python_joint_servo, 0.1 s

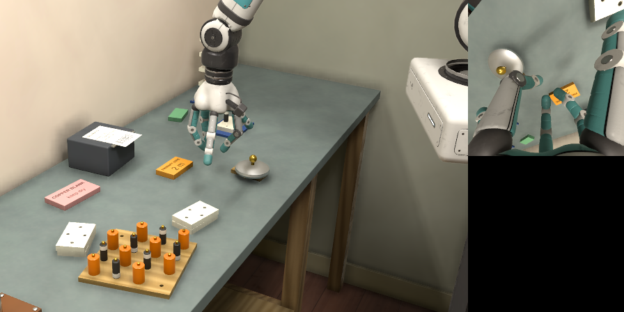R joints 19 44 106 1 29 0, 549 -166 91, 2 0 -100, 94 -33 2, 28, tips 0 -22 146, 113 -36 129, 13 18 146, -13 18 147, -113 -37 129. Torso joints 778. Camera 437 1116 673, 5 -90 -43, -100 -8 5
arm.servo_j([0.332, 0.767, 1.843, 0.013, 0.514, -0.006])
arm.gripper.move(0.028)
arm.move_thumb(0.000, -0.022, 0.146)
arm.move_index(0.113, -0.036, 0.129)
arm.move_middle(0.013, 0.018, 0.146)
arm.move_ring(-0.013, 0.018, 0.147)
arm.move_little(-0.113, -0.037, 0.129)
torso.move(0.778)

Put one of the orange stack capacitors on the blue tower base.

arm.servo_j([0.228, 0.751, 1.877, 0.019, 0.497, 0.091])
arm.gripper.move(0.029)
arm.move_ring(-0.013, 0.018, 0.146)
